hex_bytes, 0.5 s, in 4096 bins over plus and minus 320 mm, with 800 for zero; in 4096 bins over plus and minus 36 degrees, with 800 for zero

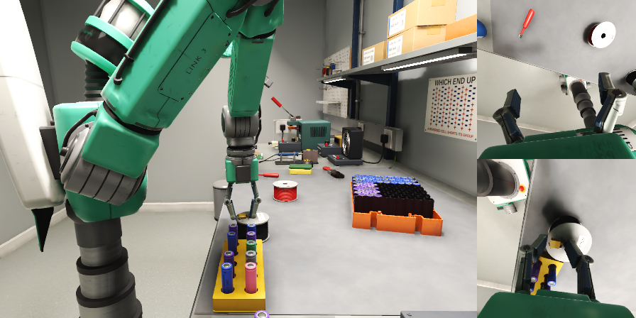R 1 267 667, 0 100 0, 100 0 9, 34. L 31 69 1076, 0 100 0, 46 0 -89, 116. Base. Camera 328, -1 20 98, 100 3 0

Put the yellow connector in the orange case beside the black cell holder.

800800800800800800E0D800800800800800800000800800800
